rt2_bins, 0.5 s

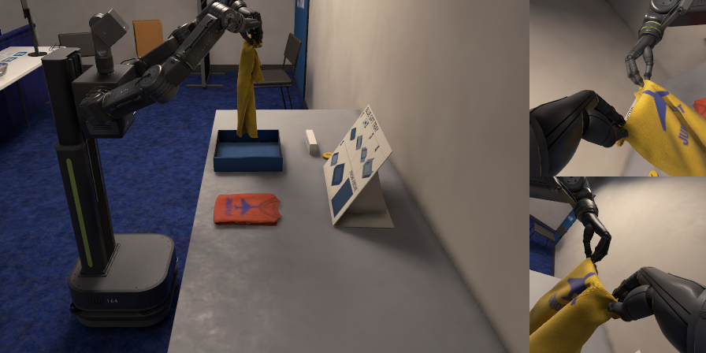R 619 -99 481, 30 38 -87, 54 69 49, 0, tips 15 35 104, 18 49 107, 4 46 106, -11 38 102, -23 40 91. L 620 42 481, 30 -38 -87, -55 68 -48, 0, tips 13 -32 104, 19 -44 106, 4 -43 106, -11 -38 102, -23 -40 92. Base. Camera 634 -1758 808, 2 89 -46, 100 -2 1

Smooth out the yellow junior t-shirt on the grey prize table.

0 128 128 129 128 127 128 255 128 128 128 128 128 128 128 128 128 128 128 128 128 128 128 128 128 129 127 128 128 255 128 128 128 128 128 128 128 128 128 128 128 128 128 128 128 128 128 128
